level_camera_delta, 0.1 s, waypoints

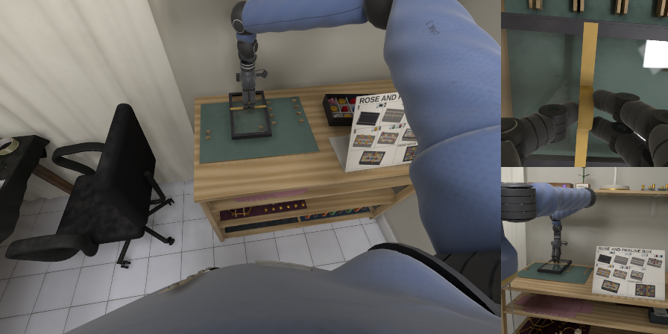R -13 642 785, 0 100 0, 11 0 -99, 8, tips 0 -15 176, 15 16 178, -15 15 178. Base. Head -6 57. Camera 718, 0 84 54, 100 0 0

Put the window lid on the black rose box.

R550450500499516499492t500519491i500486494m500484494 B500500500 E501500
